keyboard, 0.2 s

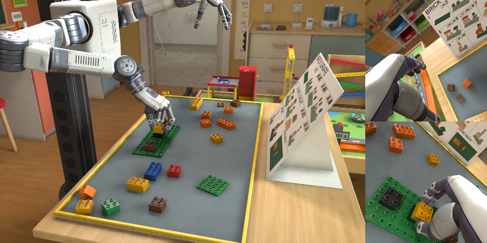R -85 464 1018, 0 100 0, 97 0 -25, 30, tips 14 25 124, 23 70 125, 6 70 124, -10 43 56, -22 42 51. L 107 181 1301, 0 100 0, -97 0 25, 96, tips 15 12 123, 21 -106 124, 4 -106 125, -13 -107 122, -28 -104 102. Camera 517, -1 40 91, 100 1 0

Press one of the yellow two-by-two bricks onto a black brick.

R> r3 z16 thumb 0 -8 0 index 0 7 1 middle 0 7 1 ring 0 0 3 little 0 -1 2
